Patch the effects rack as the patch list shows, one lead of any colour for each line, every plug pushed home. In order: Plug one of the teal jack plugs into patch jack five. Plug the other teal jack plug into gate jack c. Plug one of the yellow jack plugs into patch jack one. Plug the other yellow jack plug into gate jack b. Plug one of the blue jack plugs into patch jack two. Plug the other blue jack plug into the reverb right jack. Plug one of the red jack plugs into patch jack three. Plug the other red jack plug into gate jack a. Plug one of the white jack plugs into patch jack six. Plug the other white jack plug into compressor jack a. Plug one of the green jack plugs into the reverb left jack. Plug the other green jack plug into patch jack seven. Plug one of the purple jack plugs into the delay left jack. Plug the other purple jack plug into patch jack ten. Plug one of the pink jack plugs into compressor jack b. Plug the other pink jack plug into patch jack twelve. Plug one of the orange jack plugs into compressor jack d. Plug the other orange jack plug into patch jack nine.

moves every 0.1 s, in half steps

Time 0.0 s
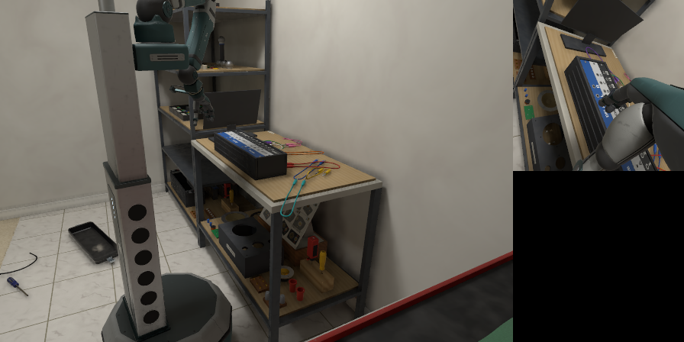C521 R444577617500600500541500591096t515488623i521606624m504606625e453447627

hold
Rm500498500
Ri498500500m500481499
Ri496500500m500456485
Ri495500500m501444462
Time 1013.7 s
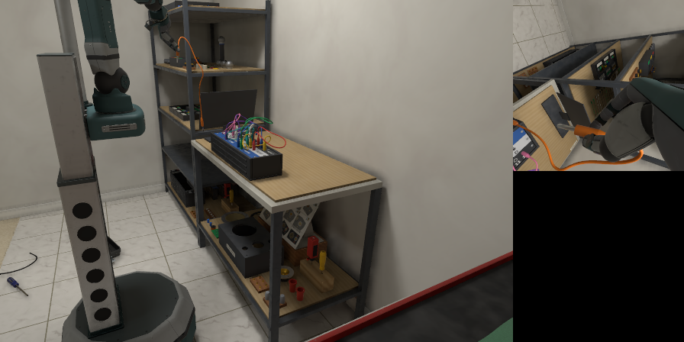C521 R411503662558580517454515587001t515535624i516557625m507545563e373444545

hold
hold
hold
hold
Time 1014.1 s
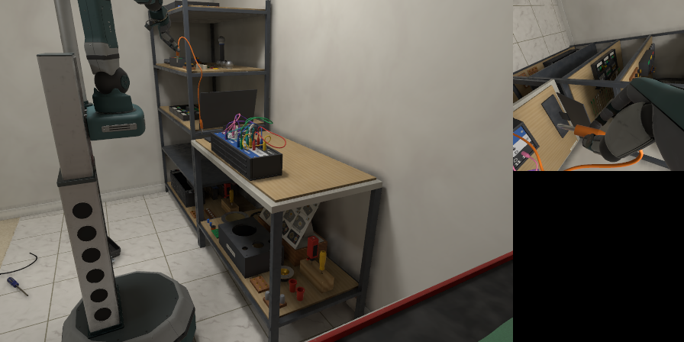C521 R411503662558580517454515587001t515535624i516557625m507545563e373444545

hold
hold
hold
hold
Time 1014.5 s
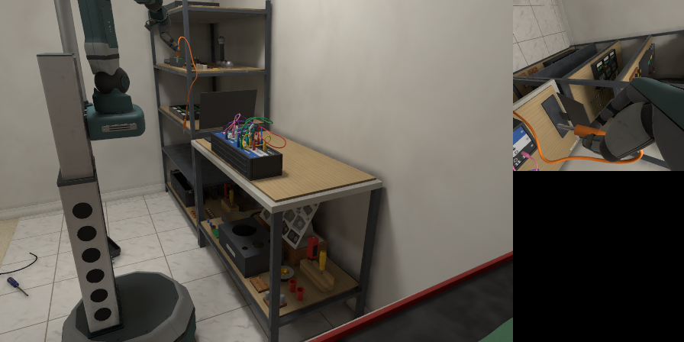C521 R411503662558580517454515587001t515535624i516557625m507545563e373444545

hold
hold
hold
hold
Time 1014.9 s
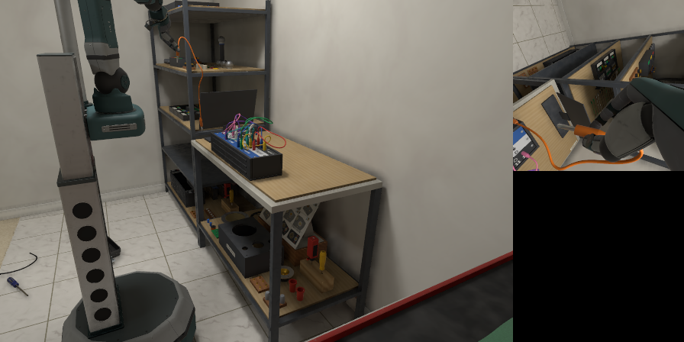C521 R411503662558580517454515587001t515535624i516557625m507545563e373444545

hold
hold
hold
hold
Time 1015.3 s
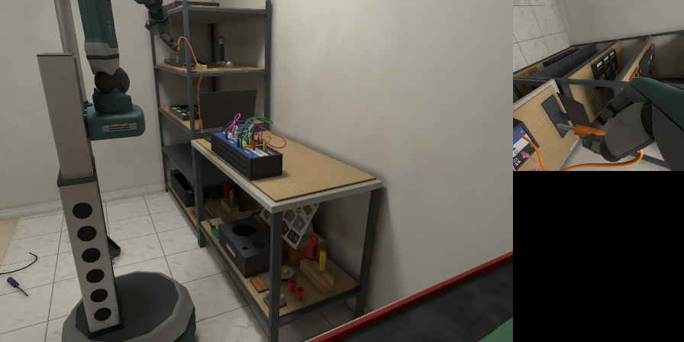C521 R411503662558580517454515587001t515535624i516557625m507545563e373444545

hold
hold
hold
hold
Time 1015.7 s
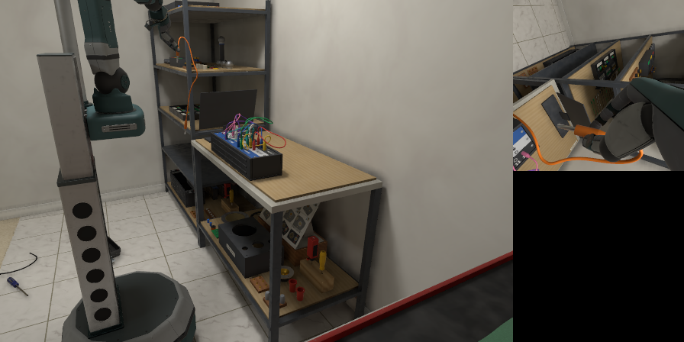C521 R411503662558580517454515587001t515535623i516557625m507545563e373444545

hold
hold
hold
hold
